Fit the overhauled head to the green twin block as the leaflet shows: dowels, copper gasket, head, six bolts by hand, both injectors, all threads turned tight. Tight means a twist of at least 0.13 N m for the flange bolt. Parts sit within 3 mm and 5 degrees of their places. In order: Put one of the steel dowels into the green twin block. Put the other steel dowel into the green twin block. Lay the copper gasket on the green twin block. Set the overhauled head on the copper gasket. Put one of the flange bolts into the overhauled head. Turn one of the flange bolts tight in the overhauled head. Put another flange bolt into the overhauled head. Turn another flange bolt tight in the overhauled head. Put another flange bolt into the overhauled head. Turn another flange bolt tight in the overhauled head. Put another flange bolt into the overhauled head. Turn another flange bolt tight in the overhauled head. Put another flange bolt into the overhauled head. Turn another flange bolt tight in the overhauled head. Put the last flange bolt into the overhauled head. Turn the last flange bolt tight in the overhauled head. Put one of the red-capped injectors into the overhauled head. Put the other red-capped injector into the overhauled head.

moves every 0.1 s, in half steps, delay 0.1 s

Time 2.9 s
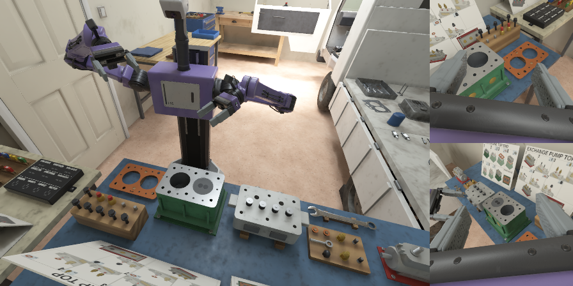C541 R427564409562531428423505436094e336583500 L493602403423536448453522585094e594623477

hold
R500496500 L500496500
R500486500e500488500 L500488500e500488500
R500472500e500472500 L500474500e500472500
R500458500e500458500 L500458500e500458500
R500448502e500450500 L500446502e500448498
R500440502e502446498 L500438500e500444496
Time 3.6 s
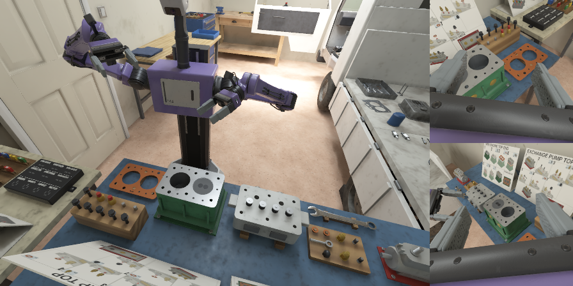C541 R427559409562531428423505436094e336576500 L493597403423536448453522585094e594616476

R500442500e502446500 L500442500e500446498
R500448500e500450500 L500448500e500450500
R500450500e500450500 L500450500e500450500
R500450500e500450500 L500448500e500448500
R500452500e500452500 L500452500e500452500
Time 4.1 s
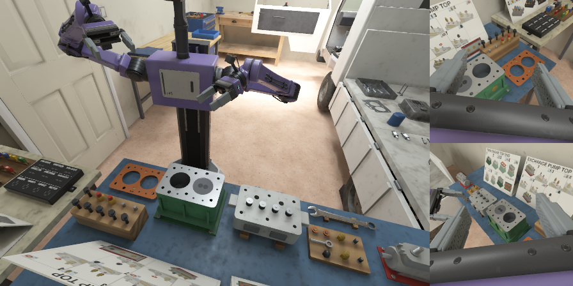C541 R427546409562531428423505436094e336564500 L493584403423536448453522585094e594603476

R500454500e500454500 L500454500e500454500
R500454500e500454500 L500454500e500454500
R500454500e500454500 L500454500e500454500
R500456500e500454500 L500456500e500456502
R500454500e500454500 L500454502e500454500
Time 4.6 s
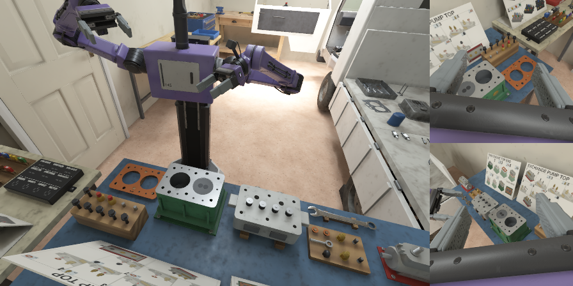C541 R427535409562531428423505436094e336553500 L493573403423536448453522585094e594593476

R500454500e500454500 L500454500e500454500
R500456500e500456500 L500456500e500454500
R500462500e498458502 L500462500e500460502
R500474500e496466502 L500474500e500470504
hold
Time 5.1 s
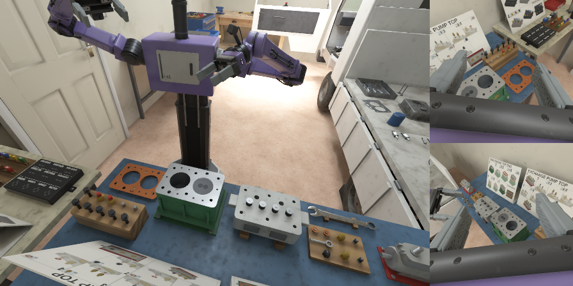C541 R427525409562531428423505436094e336543500 L493563403423536448453522585094e594583476

hold
L500500500
hold
hold
hold
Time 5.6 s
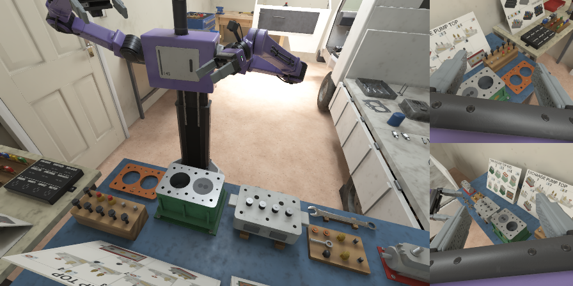C541 R427524409562531428423505436094e336543500 L493562403423536448453522585094e594583477

B500500502
B500500509
B500500522
B500500537
L504500500 B500500550
B500500561
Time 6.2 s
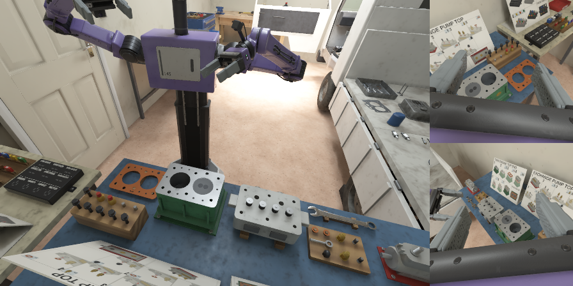C541 R435524407567530433428505431094e338543488 L501562405427536442446522581094e597583489

R504500500 L504500502 B500500569
B500500574
B500500577
B500500577
B500500574
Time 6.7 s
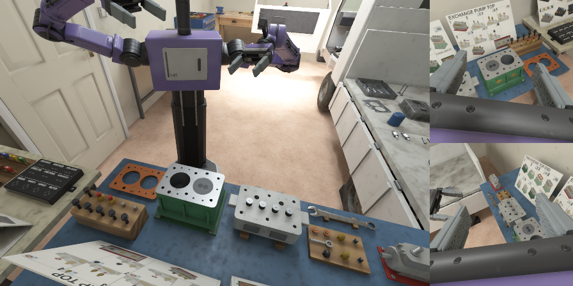C541 R464524403582531452448505414094e350543455 L529562419444536425427522565094e599583525

B500500568
B500500560
B500500549
B500500537
L498498498 B500500523
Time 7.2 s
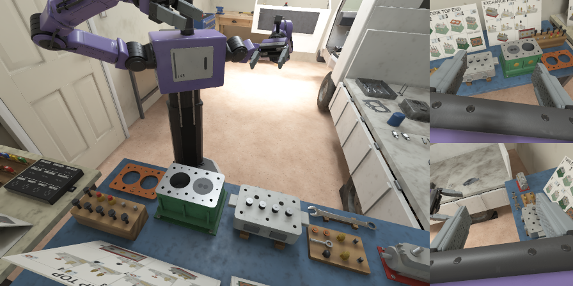C541 R488524405590531470467505406094e363543435 L548562434461536415415522549094e596583549

B501500508
R496500498 L496500496 B510500490
R496500498 B525499472
R498502490 B540498455
L503506482 B551498445
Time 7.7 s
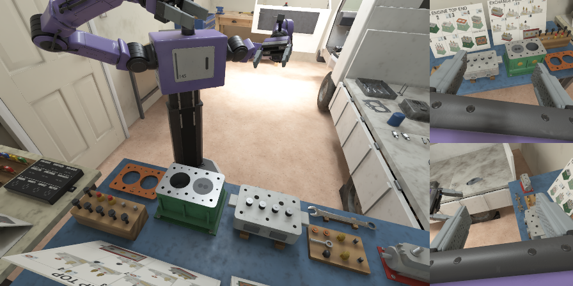C541 R489524403591530470468504405094e365543431 L550561432462535415415523548094e597583546

R501506484 B556497441
B554497442
B546498450
B534499465
B518499481
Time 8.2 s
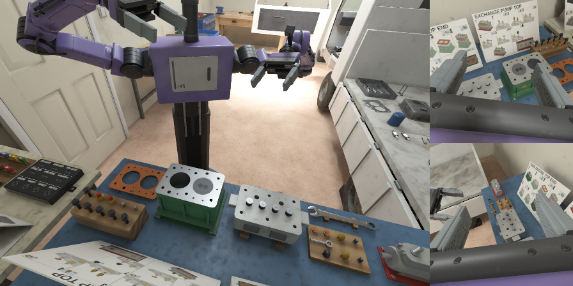C541 R474525370582531452449505414094e358543427 L539563386444536425427522565094e610582487

R504496510
L503496512
hold
hold
hold
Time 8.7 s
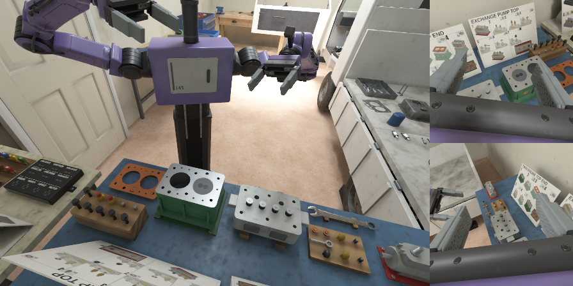C541 R472524370581530451447505415094e357543427 L537562384443536426428522566094e610583485

hold
hold
hold
R498506502502504500500 L504502496500496502500
R492516496504510502500 L509508482498490502500
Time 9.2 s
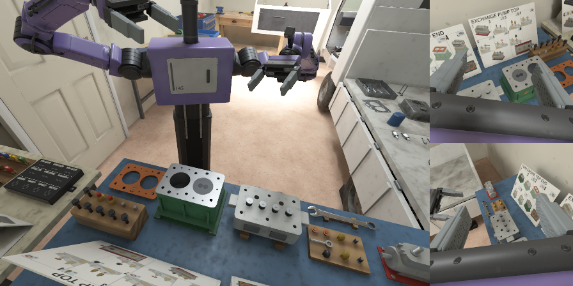C541 R472524369581531451447505415094e357543427 L537562383443536426428522566094e610582485

R482532491510518504500 L518516465498478504500e502492504
R476546489514526507500 L528522453496470506500e502486506
R470556489518532509500e496506504 L534526445496464510500e502482498
R468562489518534509500e498506500 L537528442494460510500
R468564489520536511500e500500500 L539530440494458510500
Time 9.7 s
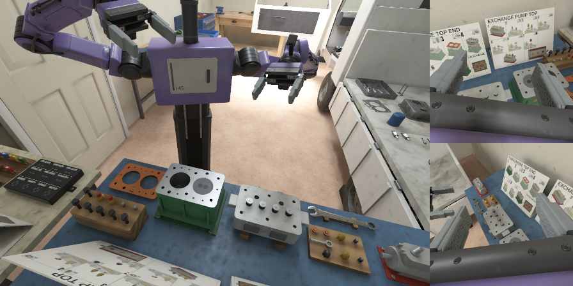C541 R467533367570539440432510427094e356544428 L543567374457532415416520550094e610579484

R467564487520538511500e502496498 L539530438494458510500
R466564489520538511500e504496494 L539530440494458510500
R466564491518538509500e504496492 L541530440494458510500
R466564491518536509500 L541528442494456510500
R464564490518536511500 L541528442494456510500
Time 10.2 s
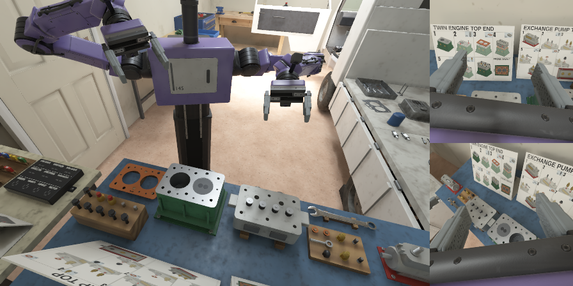C541 R460548365548553430413514452094e357543427 L552574360485525405403514519094e611569476

R464564490520536511500 L541528442494456510500
R464564492520538511500 L541530442494458510500
R466564493520538509500 L541530442494458510500e476434415
R466562493520536509500 L540530444494458510500e468440411
R466562495520536509500 L540528446494458510500
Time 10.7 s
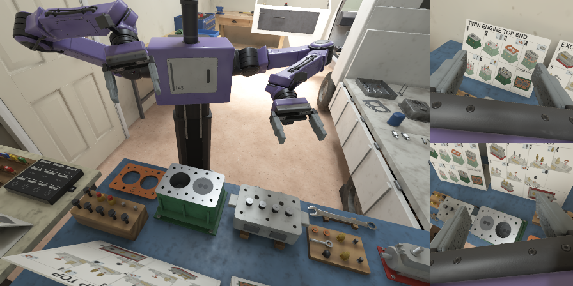C541 R452563363522566429403512481094e360539425 L561581346515521403401507486094e607554459

R464562494520536511500 L536526451494462508500
R466562497518536511500 L526520463496470506500
R466562495518536511500 L517514477496480504500
R468560497518536509500 L509506488498488502500
R470554499518532509500
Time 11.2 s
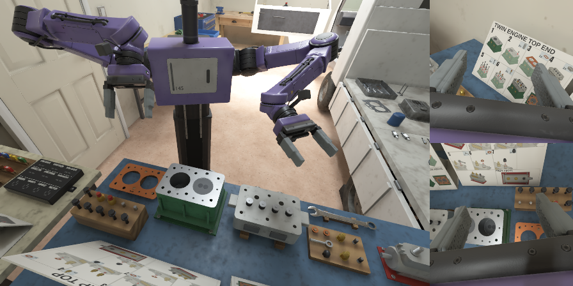C541 R444576361500576435401506508094e364535422 L567586337536519409407501464094e601549446

R478542501514524507500
R484528501510516504500 L500500502
R492514500504510502500
hold
hold
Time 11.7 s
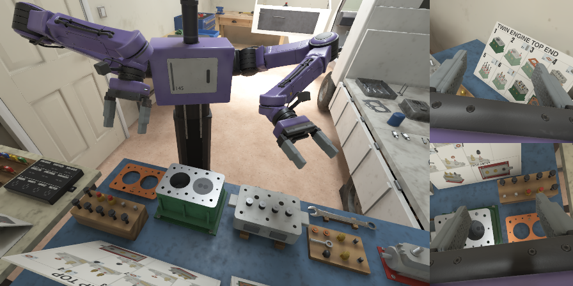C541 R439585361485582445404500527094e369533419 L567586337538519409408500462094e601549445

hold
R500512496502498500496 L500500500504504500500
R499528488504494500485 L498502500508506502500
R497558478506490498500 L494506500516512503500
R495584466508488498487 L488508499524516501500
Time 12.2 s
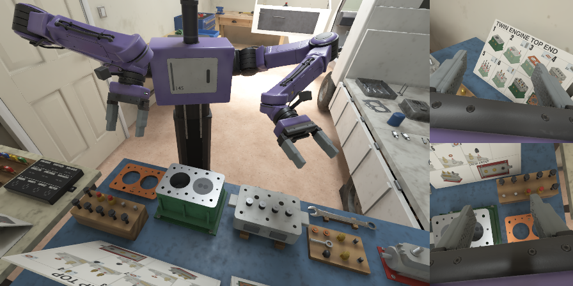C541 R439590359486583446403500524079e368535417 L567586337534523409406501465094e601549447

R494606458510486498500 L486510499530520501500
R492616454512484499487 L484512499534522501500
R492622454512482497500 L484512499536522504500
R492622454512482497487 L484510501536524504500
R494622458512482497500 L484508503534524503500
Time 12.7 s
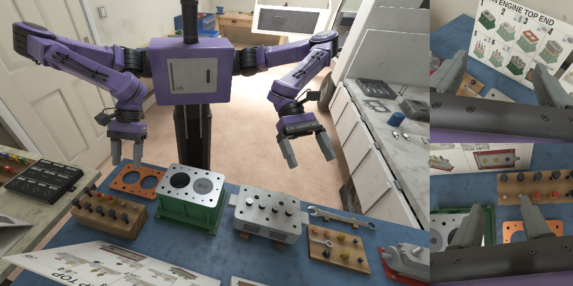C541 R438616349494588453401499512040e368546409 L563589337519547414402507482094e602547450

R494622462512482499494 L484510503534524503500
R497620474512482499500 L484510503534522503500
R499612484510484498500 L484510505536524504500
R498586492508488498500 L486510505536524502500
R500558498504492498500 L486508507536524502500
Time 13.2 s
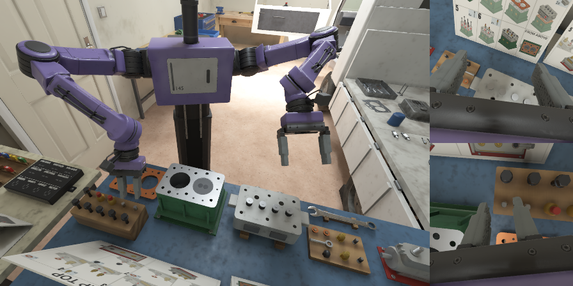C541 R437642343500592461400499499034e371555402 L560591338503569428400507503094e601544450

R500528500 L486510507534522503500
R500512502500498500497 L484508507534522503500
R500502500500500500497 L486508507532522503500
R500500500500500500497 L486508507530522501500
L490504506524516501500
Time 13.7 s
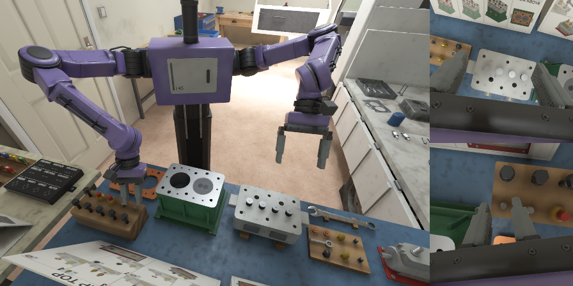C541 R437646343501592462400500498031e371557401 L557593339492584447402503520094e597542445

L492502504516512501500
L496500502508506502500
hold
hold
hold
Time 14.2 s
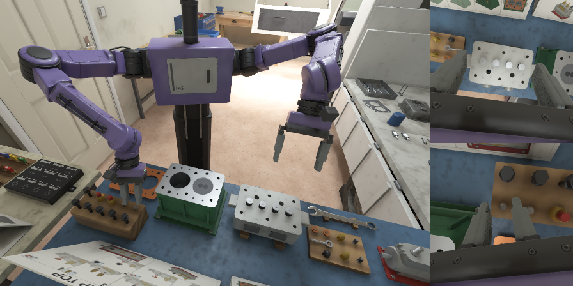C541 R437646343501592462400500498031e371557401 L556594340487589456404500527094e595541441

R500508498 L500500500
R498516496
R498530496
R498540496
R500538498
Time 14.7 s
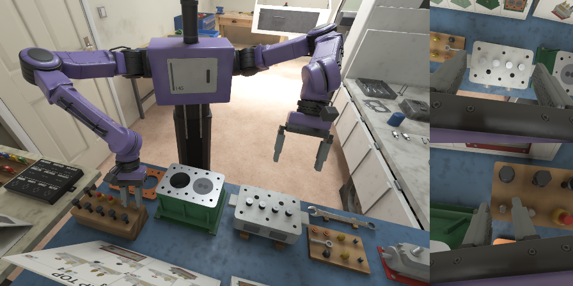C541 R437650342501592462400500498031e372558400 L555594340487589456404500527094e595541441

R500528500
R502514500
R500506500
hold
R500500500500500500469
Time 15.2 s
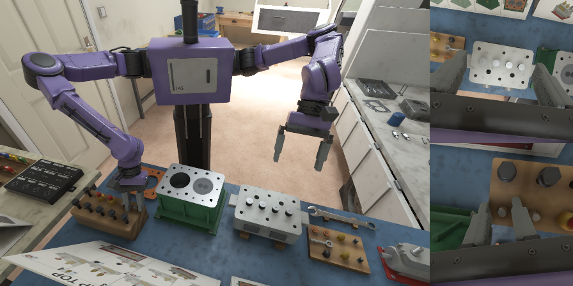C541 R437655342501592462400500497031e373561398 L556594340487589456404500527094e595541441

hold
hold
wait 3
R500486500
R500470500
R500446500
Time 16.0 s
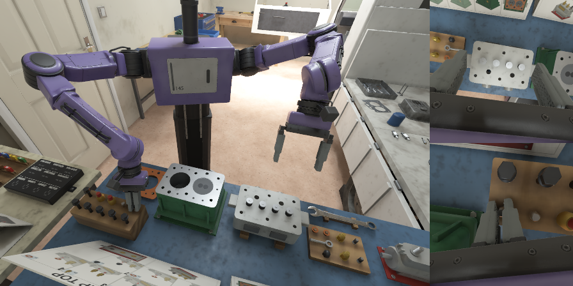C541 R437654342501592462400500498011e373560399 L556594340487589456404500527094e595541441

R500428502
R504412504500498500500
R510404506
R535410516
R565426529500496500500
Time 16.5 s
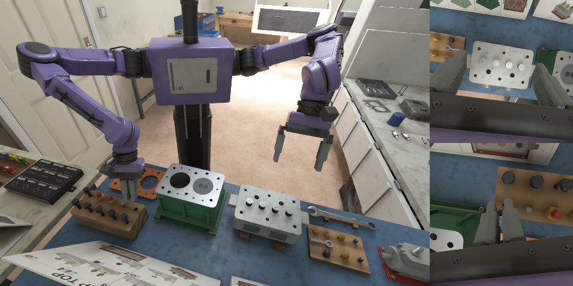C541 R438635343502592461400500497011e370552404 L555594340487589456404500527094e595541441

R594456542
R610480551500496500500
R618498555502496500500
R618502555502496500500
R616502555500496500500
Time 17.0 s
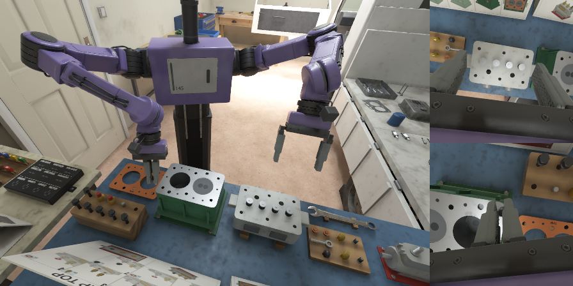C541 R458628352502592462400500494011e382546397 L556594340487589456404500527094e595541441

R616502557500496498500
R618502557500496498500
R616502555500496498500
R604508548500494500500
R586516540
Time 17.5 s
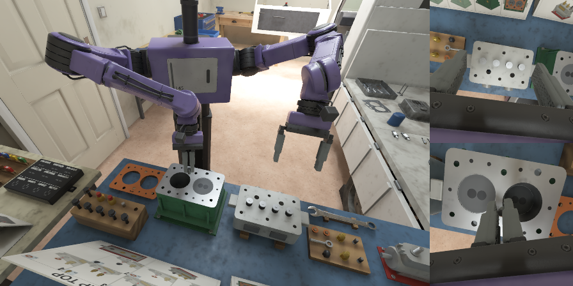C541 R487628365503592462400500491011e411545389 L556594340487589456404500527094e595541441

R555524526500496498500
R527528513
R508520502500498498500
R500510500
hold
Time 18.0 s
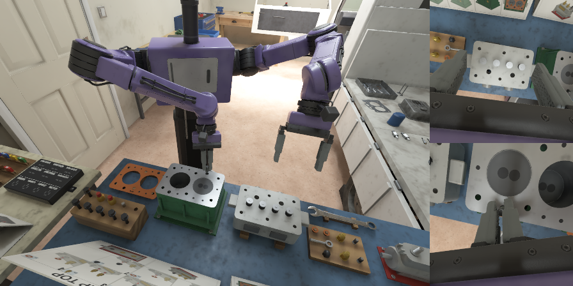C541 R497633370504593462401500489011e418548387 L555594340487589456404500527094e595541441

hold
hold
R500506500
R500512500
R500516500
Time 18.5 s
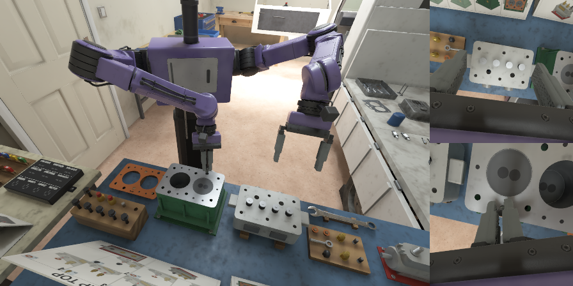C541 R497634370504593462401500489011e419548387 L556594340487589456404500527094e595541441

R500518500498500500500
R500518502
R500520502
R500518500
R500516500
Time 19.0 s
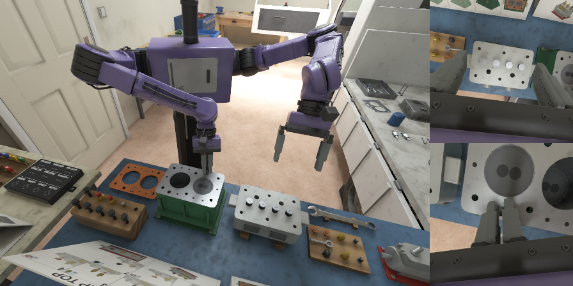C541 R497638370504592461401500489011e420550386 L556594340487589456404500527094e595541441

hold
hold
hold
hold
R500506500502500500517
hold
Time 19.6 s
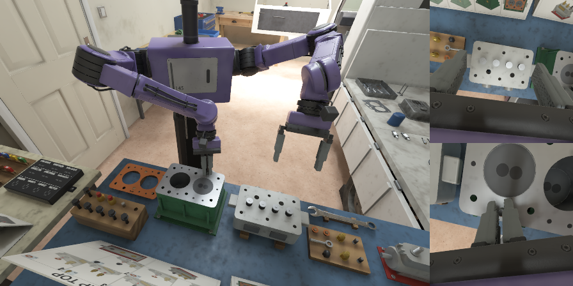C541 R497639370504592461401500489011e420551386 L555594340487589456404500527094e595541441

hold
hold
R500496500
R500484500
R498462500 L500500500
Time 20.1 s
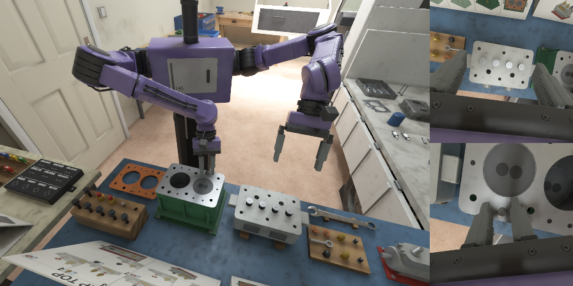C541 R497639370504592462401500489028e420551386 L556594340487589456404500527094e595541441

R494438498
R472434491500502500500
R437452479500508500500
R405476466500512500503
R388492459500514500500
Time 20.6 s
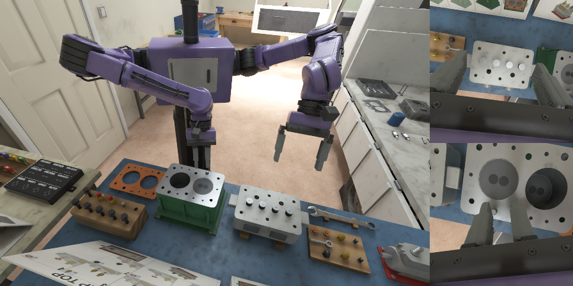C541 R488628367503592462400500492031e408545389 L556594340487589456404500527094e595541441

R380498457500514500500
R378500459502514502500
R380500457500514502500
R380500457500516502500
R380506457500516502500
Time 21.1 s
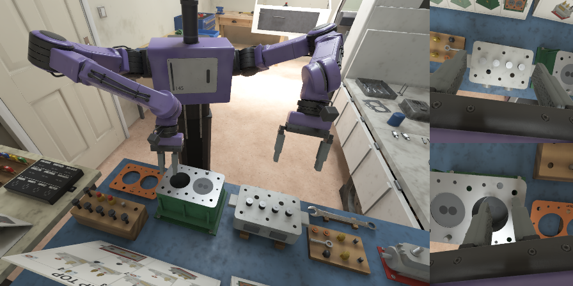C541 R460627357499592462400500503031e385545396 L556594340487589456404500527094e595541441

R380514459500516502500
R384530459500516500500
R392550461500516500500
R405566466500516502500
R421578473500514502500
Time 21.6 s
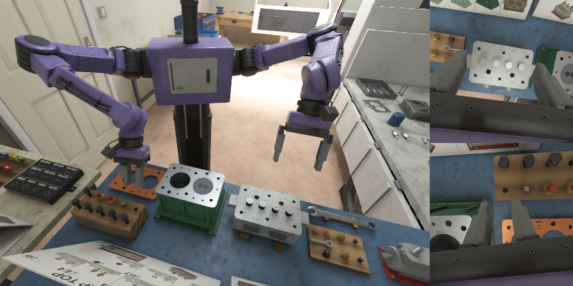C541 R437634349495593462401501515031e371550404 L555594340487589456404500527094e595541441

R439570479500512502500
R459554486
R476530493500504500500
hold
R496502500
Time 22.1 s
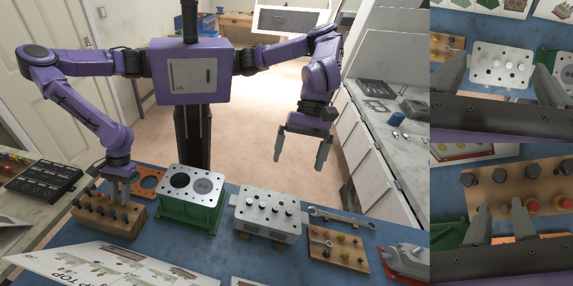C541 R425646345492593463402500521031e366557406 L555594340487589456404500527094e595541441

hold
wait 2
R500508500
R500516500
R500530500
R500540500
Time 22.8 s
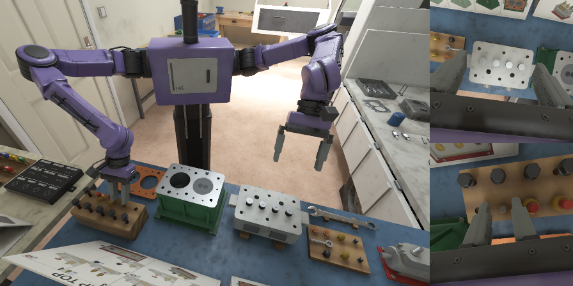C541 R425648345492593463402500522031e367558405 L556594340487589456404500527094e595541441

R502538500
R500528500
R500514500
hold
hold
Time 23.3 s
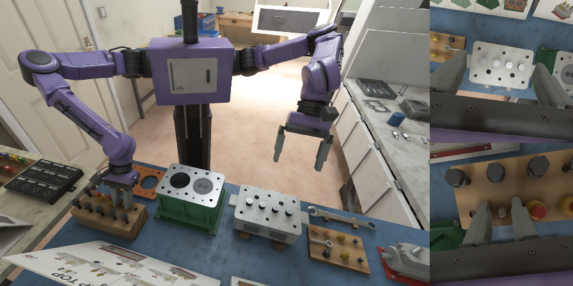C541 R425655345492593463402500522031e368561403 L556594340487589456404500527094e595541441

R500500500500500500469
hold
hold
hold
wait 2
R500486500
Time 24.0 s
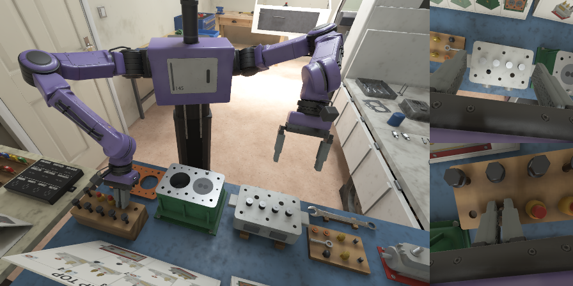C541 R425655345492593463402500522011e368561403 L556594340487589456404500527094e595541441

R500472500
R500448500
R500430500
R504414502500498500500
R512408503500494500500
